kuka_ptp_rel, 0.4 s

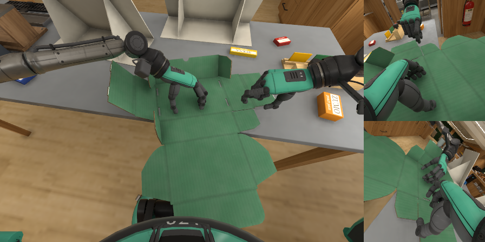R joints 27 82 -20 118 124 -59 -67, 424 -221 44, 4 23 -97, 12 97 23, 36, tips 14 12 112, 15 82 114, 6 44 74, -10 41 66, -21 39 60. L joints 94 40 -92 102 119 -51 -27, 431 -21 21, -37 -15 -92, -18 98 -9, 68, tips 15 -5 124, 21 -88 126, 4 -88 125, -13 -89 121, -27 -91 109. Torso joints 138. Base. Head 0 47. Camera 187 0 392, 46 0 -89, 0 -100 0

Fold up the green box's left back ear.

R: PTP_REL {A1 -0.05, A2 -0.41, A3 -0.27, A4 -0.24, A5 -0.67, A6 -0.85, A7 -0.68}
R: GRIP(36.0)
L: GRIP(65.6)
